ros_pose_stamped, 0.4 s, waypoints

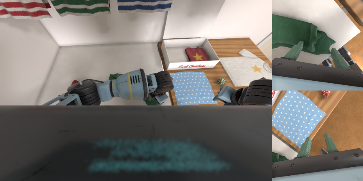R 318 -392 278, 29 -22 -93, -61 -79 0, 40. L 386 -103 158, 8 4 -100, -85 -52 -9, 82. Base. Head 0 62. Camera 136 0 728, 47 0 -88, 0 -100 0
right_pose: {position: {x: 0.3178, y: -0.3920, z: 0.2778}, orientation: {x: 0.929, y: -0.319, z: 0.177, w: 0.058}}
right_gripper: {position: 0.0397}
left_pose: {position: {x: 0.3861, y: -0.1032, z: 0.1579}, orientation: {x: -0.871, y: 0.488, z: -0.026, w: 0.037}}
left_gripper: {position: 0.0819}
base: {forward: 0.0000, left: 0.0000, turn_left: 0.000}
head: {pan: 0.000, tilt: 1.081}

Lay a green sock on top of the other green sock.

right_pose: {position: {x: 0.3183, y: -0.3920, z: 0.2777}, orientation: {x: 0.929, y: -0.320, z: 0.176, w: 0.058}}
left_pose: {position: {x: 0.3841, y: -0.1032, z: 0.1359}, orientation: {x: -0.873, y: 0.486, z: -0.027, w: 0.035}}
base: {forward: 0.0000, left: -0.0002, turn_left: 0.000}
